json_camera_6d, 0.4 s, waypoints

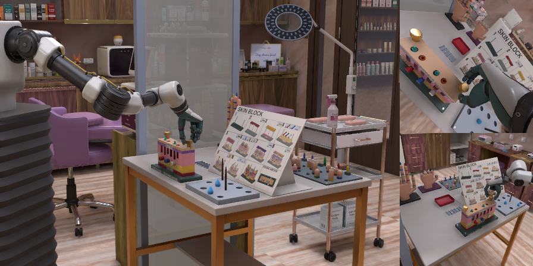R -43 27 2129, 0 98 18, 69 -12 71, 34, tips 15 22 125, 24 71 125, 7 72 125, -10 40 66, -21 39 60. Base. Camera 588, 0 -98 -19
{"arm": {"position": [-0.043, 0.027, 2.129], "rotation": [-0.720, -0.124, 0.683, 0.694, -0.125, 0.709], "gripper": 0.034, "thumb": [0.015, 0.022, 0.125], "index": [0.024, 0.071, 0.125], "middle": [0.007, 0.072, 0.125], "ring": [-0.010, 0.040, 0.066], "little": [-0.021, 0.039, 0.060]}, "base": [0.000, 0.000, 0.000]}

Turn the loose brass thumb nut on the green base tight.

{"arm": {"position": [-0.041, 0.026, 2.130], "rotation": [-0.897, -0.082, 0.434, 0.441, -0.168, 0.882], "gripper": 0.007, "thumb": [0.015, 0.031, 0.125], "index": [0.024, 0.061, 0.126], "middle": [0.007, 0.062, 0.126], "ring": [-0.010, 0.040, 0.066], "little": [-0.021, 0.039, 0.060]}, "base": [0.000, 0.000, 0.000]}
